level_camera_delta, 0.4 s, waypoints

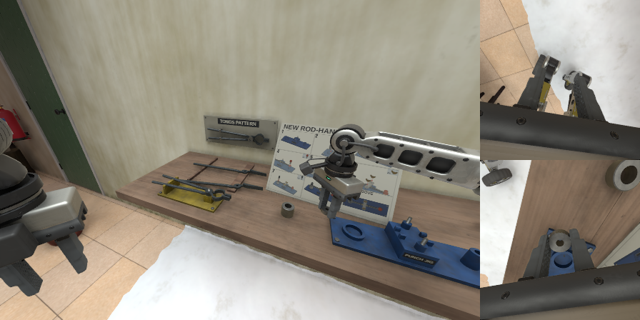R 248 319 355, 0 100 0, -23 0 97, 27. L -272 251 146, 0 100 0, 81 0 59, 40. Base. Camera 1254, 0 42 91, 100 0 0

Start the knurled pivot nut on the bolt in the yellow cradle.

R498500501500500500474 L499500500500500500500 B536502577
